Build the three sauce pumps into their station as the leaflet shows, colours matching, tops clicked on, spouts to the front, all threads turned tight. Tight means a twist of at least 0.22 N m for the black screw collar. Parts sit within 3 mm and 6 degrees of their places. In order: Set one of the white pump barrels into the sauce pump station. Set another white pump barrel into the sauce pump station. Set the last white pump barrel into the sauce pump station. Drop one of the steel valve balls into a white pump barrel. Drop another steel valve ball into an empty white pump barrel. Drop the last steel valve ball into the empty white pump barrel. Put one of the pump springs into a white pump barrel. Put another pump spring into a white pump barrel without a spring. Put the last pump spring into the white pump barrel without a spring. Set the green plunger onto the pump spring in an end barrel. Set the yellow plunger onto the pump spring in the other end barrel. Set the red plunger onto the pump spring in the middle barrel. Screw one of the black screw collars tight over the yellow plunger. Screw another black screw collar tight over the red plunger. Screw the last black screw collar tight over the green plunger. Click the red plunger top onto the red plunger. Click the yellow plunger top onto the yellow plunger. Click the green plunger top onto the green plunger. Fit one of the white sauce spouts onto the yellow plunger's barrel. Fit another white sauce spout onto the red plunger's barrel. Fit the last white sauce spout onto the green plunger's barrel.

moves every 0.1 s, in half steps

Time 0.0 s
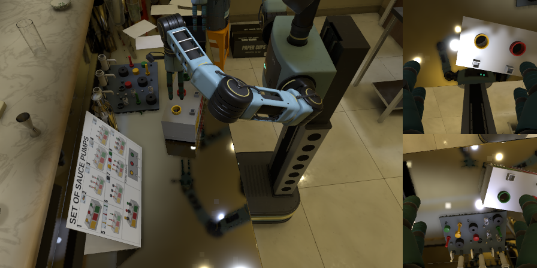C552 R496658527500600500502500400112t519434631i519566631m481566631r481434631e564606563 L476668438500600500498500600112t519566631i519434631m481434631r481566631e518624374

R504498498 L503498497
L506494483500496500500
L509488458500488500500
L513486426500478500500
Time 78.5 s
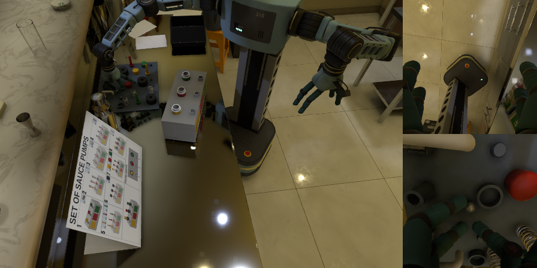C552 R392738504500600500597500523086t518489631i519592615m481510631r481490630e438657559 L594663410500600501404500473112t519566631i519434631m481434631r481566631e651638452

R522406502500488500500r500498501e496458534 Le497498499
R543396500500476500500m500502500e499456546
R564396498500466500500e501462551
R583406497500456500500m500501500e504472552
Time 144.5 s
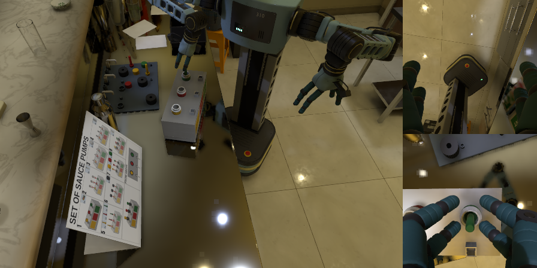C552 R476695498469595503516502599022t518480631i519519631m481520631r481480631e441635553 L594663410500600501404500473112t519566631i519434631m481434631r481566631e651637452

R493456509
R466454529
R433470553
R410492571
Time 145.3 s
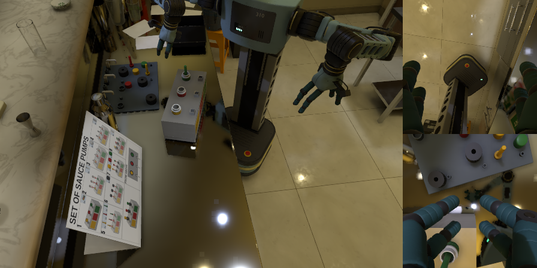C552 R454690515470595502516503599023t518480631i519519631m481520631r481480631e441646584 L594663410500600501404500473112t519566631i519434631m481434631r481566631e651637452

R402534578503500503500
R403540576503500503500e548558593
R405548575e550552581
R411558573503500501500e550548566
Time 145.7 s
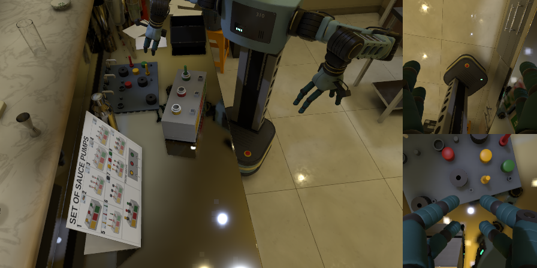C552 R437697528470595503515501599023t518480631i519519631m481520631r481480631e449657602 L594663410500600501404500473112t519566631i519434631m481434631r481566631e651638452

R417570568e549540556
R432582556
R447592545
R468584528502500504500
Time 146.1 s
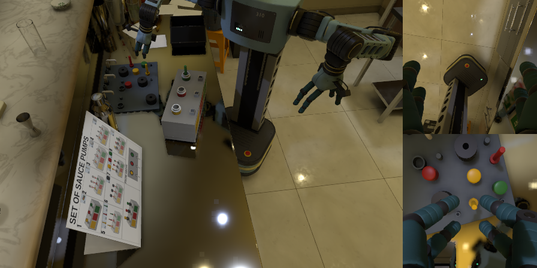C552 R424710538471596504516500599023t518480631i519519631m481520631r481480631e457662610 L594663410500600500404500473112t519566631i519434631m481434631r481566631e651637452

R484568515
R496542506
hold
hold
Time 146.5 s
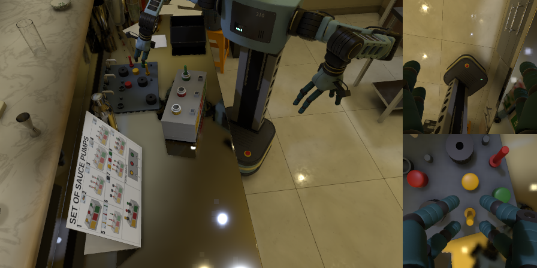C552 R422720540470595505516500599023t518480631i519519631m481520631r481480631e457662611 L594663410500600500404500473112t519566631i519434631m481434631r481566631e651637452

hold
hold
R504520500
R506538500
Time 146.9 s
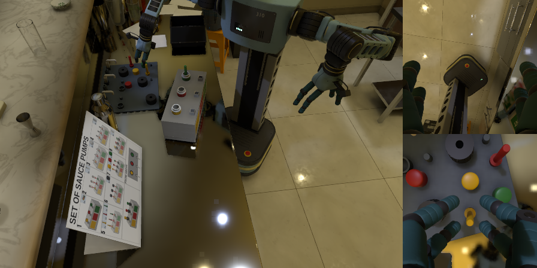C552 R422722540469595505516500599023t518480631i519519631m481520631r481480631e457662611 L594663410500600500404500473112t519566631i519434631m481434631r481566631e651637452

R506544500
R503538501e496504495
R502524504
hold
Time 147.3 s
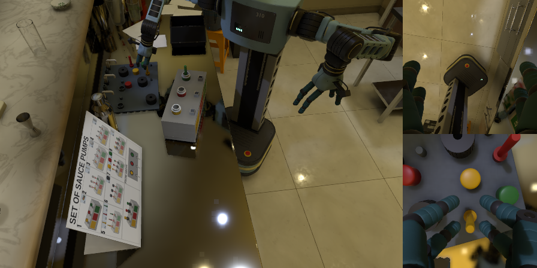C552 R422728540469595505516500599023t518480631i519519631m481520631r481480631e457662611 L594663410500600500404500473112t519566631i519434631m481434631r481566631e651638452

hold
hold
Rt500506500i500494500m500495500r500506500
hold
Rm500494500
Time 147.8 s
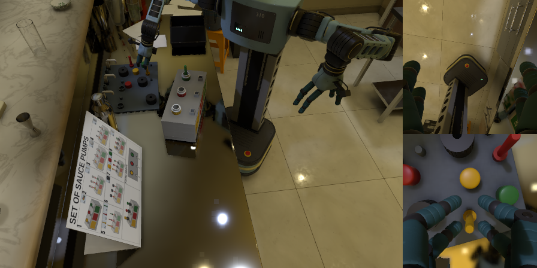C552 R422728540469595505516500599015t518484631i519516631m481517631r481484631e457662611 L594663410500600500404500473112t519566631i519434631m481434631r481566631e651638452

Rt500506500i500494500m500494500r500506500
Rt500502499i500498499m500498499r500502499
Rt500505498i500493497m500493497r500507497
R503494501t500506497i500491496m500490496r500510496
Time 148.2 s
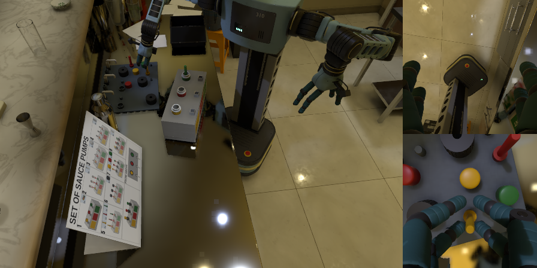C552 R422728540469595505516500599006t518489630i519511630m481513631r481487631e457662611 L594663410500600500404500473112t519566631i519434631m481434631r481566631e651638452

R502474499
R503446497t500503499
R509418485500498500500t500499500i500500501m500496498r500505498
R518398469500496500500t500498501i500502501m500497499r500504499
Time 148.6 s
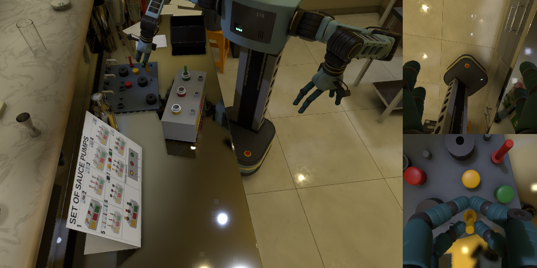C552 R423720539469595504515500599000t518492629i519506629m481512631r481488631e457662611 L594663410500600500404500473112t519566631i519434631m481434631r481566631e651638452

R528396446500492500500
R536404425502490499500t500502500i500496499m500492497r500508497
R545418408502490499500t500503499i500495498m500491496r500509496
R550428400502488499500r500509496
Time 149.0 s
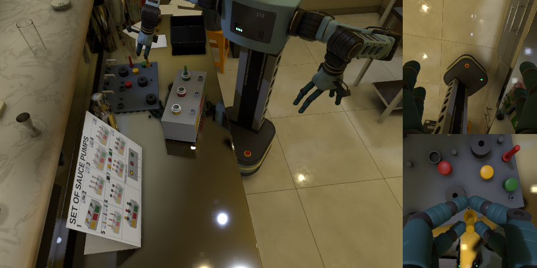C552 R428703527469595503510500599000t518492630i519506629m481512631r481488631e449657602 L594663410500600500404500473112t519566631i519434631m481434631r481566631e650638452

R554438394500488500500
R555446391499486498500t500499501i500502501m500496499r500504499e457436388
R556454389499486498500e467432382
R557458386498486501500t500499500i500502500
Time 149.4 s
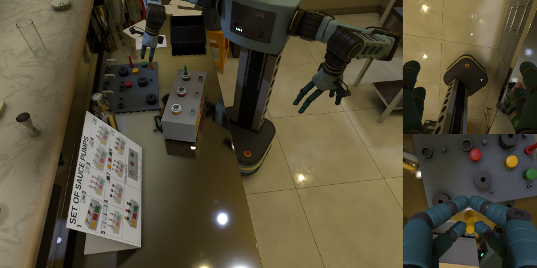C552 R438693508469595501502499600000t518491630i519507630m481513631r481488631e441646583 L594663410500600500404500473112t519566631i519434631m481434631r481566631e651637452

R559464384498486501500t500503499i500496498m500491497r500508497
R559468384497486499500t500503498m500491496r500509496
R559472384497486499500
R560474383497486499500t500499500i500501500m500495498r500505498
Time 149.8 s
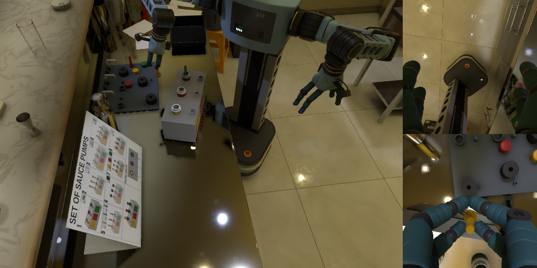C552 R447688488469595499495499600000t518492629i519506629m481512631r481488631e440637561 L594663410500600500404500473112t519566631i519434631m481434631r481566631e651638452

R560478383497484499500i500502501m500496499r500504499
R560482381498484501500m500496499e539470383
R560486381498484501500t500502499i500497499m500492497r500508497
R560488381498486501500t500503499i500495498m500491496r500509496
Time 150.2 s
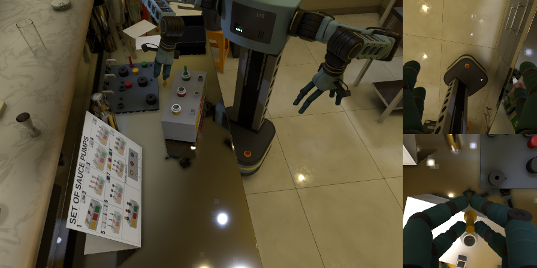C552 R458684467469595497486499599000t518492630i519507629m481512631r481488631e446631540 L594663410500600500404500473112t519566631i519434631m481434631r481566631e651638452

R559494385497486499500r500509496
R556502393496486500500
R541516421496488500500t500498501i500502501m500496499r500504499
R525528451
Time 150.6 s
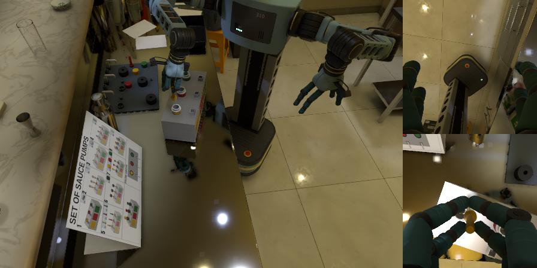C552 R467684448470595494478499598000t518492629i519506629m481512631r481488631e456631523 L594663410500600500404500473112t519566631i519434631m481434631r481566631e651638452

R511524478i500502500
R502514495t500503499i500496498m500491497r500509497
Rm500491496r500509496
Rr500509496
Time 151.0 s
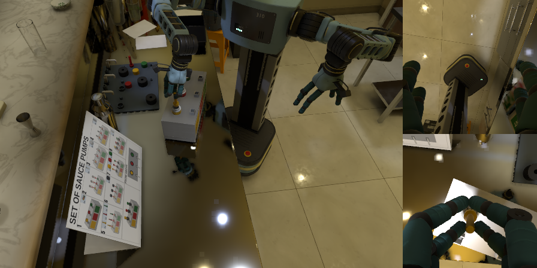C552 R469688445470595493477500597000t518492630i519506629m481512631r481488631e458633520 L594663410500600500404500473112t519566631i519434631m481434631r481566631e651638452

Rt500502499
Rt500499500i500502500m500496498r500504498
R496500502i500502501m500496499
R493500503
Rt500502499i500496499m500492497r500509497
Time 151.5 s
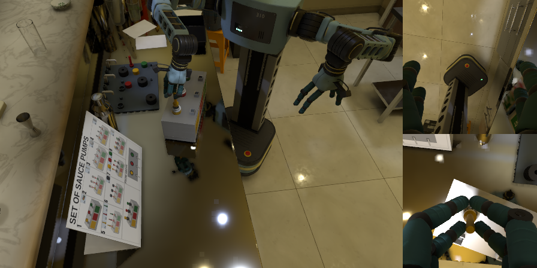C552 R468688444470595493477500597000t518491630i519507629m481513631r481488631e458633521 L594663410500600501404500473112t519566631i519434631m481434631r481566631e651638452

Rt500503499i500495498m500491497
Rm500491496
R501498502498500501500
Rt500498501i500502501m500496499r500504499
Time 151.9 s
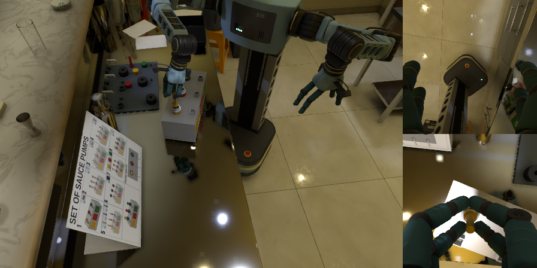C552 R468688444470595493477500597000t518492629i519506629m481512631r481488631e458633521 L594663410500600501404500473112t519566631i519434631m481434631r481566631e651638452

Rm500496499
Rr500504498
Rt500503498i500496498m500491496r500509496
hold
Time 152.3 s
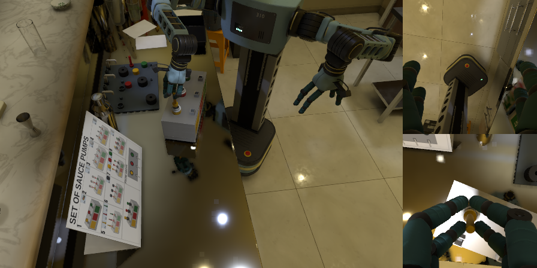C552 R468688444470595492477501597000t518491630i519507630m481513631r481488631e458633521 L594663410500600501404500473112t519566631i519434631m481434631r481566631e651638452

R500500504
R498502505t500501500i500498499m500492497r500508497
R498504505t500498501i500502501m500496499r500504499
R500506504
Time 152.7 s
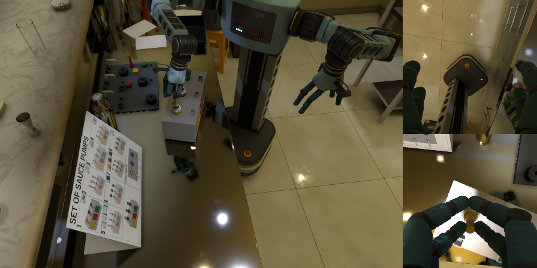C552 R468688445470595492477501597000t518492629i519506629m481512631r481488631e457633521 L594663410500600501404500473112t519566631i519434631m481434631r481566631e651638452

R500510504t500499500i500501500r500504498
R502518504t500503499i500496498m500491496r500509496
R499526503
R499534503i500496498
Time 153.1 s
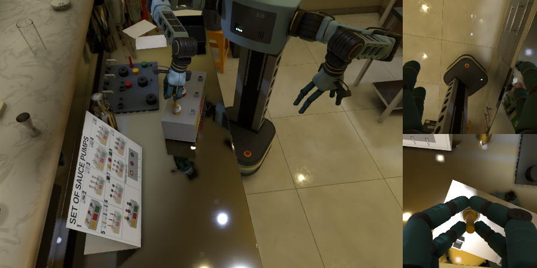C552 R468691445470595492477501597000t518492629i519506629m481512631r481489631e457634521 L594663410500600501404500473112t519566631i519434631m481434631r481566631e651638452

R499532503t500501500i500498499m500492497r500508497
R499524503t500498501i500502501m500496499r500504499
R500512504
Rt500499500i500501500r500504498
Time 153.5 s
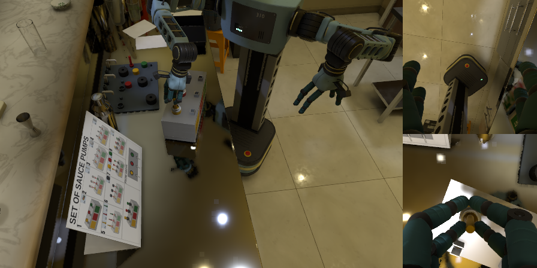C552 R468696445470595492477501597000t518491630i519507629m481513631r481488631e457636520 L594663410500600501404500473112t519566631i519434631m481434631r481566631e651638452

Rt500503498i500496498m500491496r500509496
hold
Rt500503499
Rt500501500i500499499m500493497r500507497
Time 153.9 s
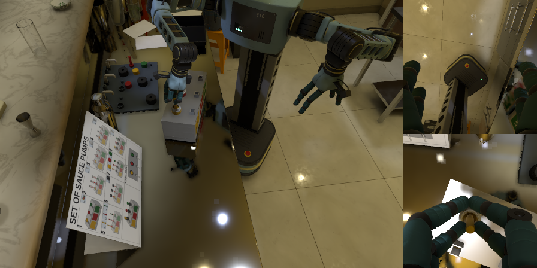C552 R468696445470595492477501597000t518492629i519506628m481512631r481489631e457636520 L594663410500600501404500473112t519566631i519434631m481434631r481566631e651638452

Rt500499501i500502501m500496499r500504499
Rt500497501i500503501m500498499r500502499
Rt500493501i500508502m500502500r500497500
Rt500490501i500511502m500506500r500493500
Rt500491501i500511502m500506500r500493500
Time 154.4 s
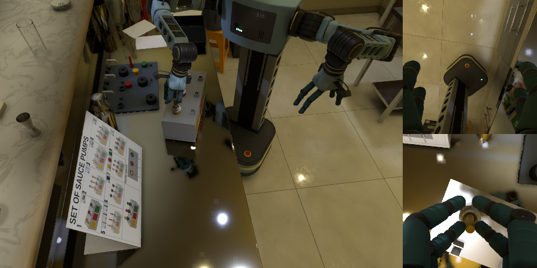C552 R468696445470595492477501597010t518486630i519512630m481514631r481486631e457636520 L594663410500600501404500473112t519566631i519434631m481434631r481566631e651638452

Rm500505500
hold
hold
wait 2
R500474504
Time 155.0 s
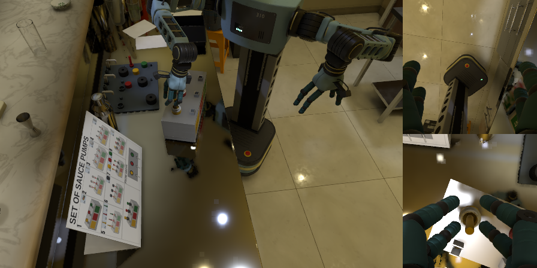C552 R468696445470595492477501597022t518481631i519519631m481519631r481481631e457636520 L594663410500600501404500473112t519566631i519434631m481434631r481566631e651638452

R496448510
R477434539500508500500
R458438571499516503500
R438454598499522503500
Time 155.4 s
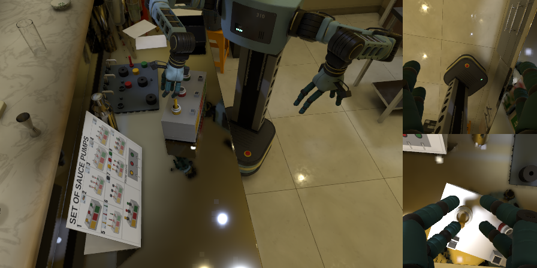C552 R465686450469595493480501598023t518480631i519519631m481519631r481480631e454632526 L595663410500600501404500473112t519566631i519434631m481434631r481566631e651638452

R431470612501526502500e451484593
R427484618502528504500
R428490620502528504500
R430496619502528504500
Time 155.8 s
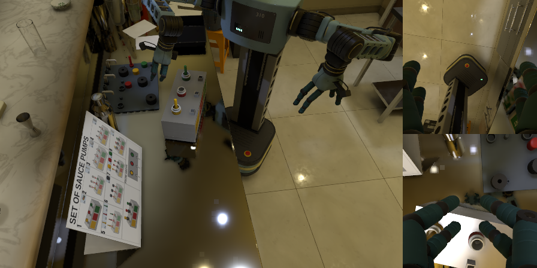C552 R452682469466594497496502600023t518480631i519519631m481519631r481480631e445631544 L594663410500600501404500473112t519566631i519434631m481434631r481566631e651637452

R430502619503528503500
R428506620504528505500
R428510620504528505500
R430512619504528505500
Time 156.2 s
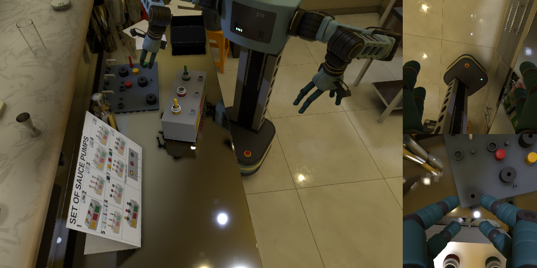C552 R440683490464593503512501599023t518480631i519519631m481519631r481480631e440636563 L594663410500600501404500473112t519566631i519434631m481434631r481566631e651637452

R430514619503528503500
R430518619503528503500
R430522619504528505500
R431526618504528505500
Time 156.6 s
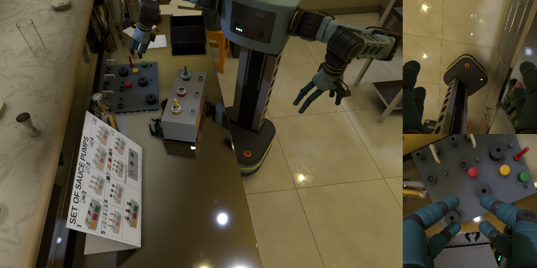C552 R427686510464593510528501596023t518480631i519519631m481519631r481480631e441644581 L594663410500600501404500473112t519566631i519434631m481434631r481566631e651637452

R433528616504528505500
R433532616504528505500
R433538616504528505500
R434544615504528505500e540554568
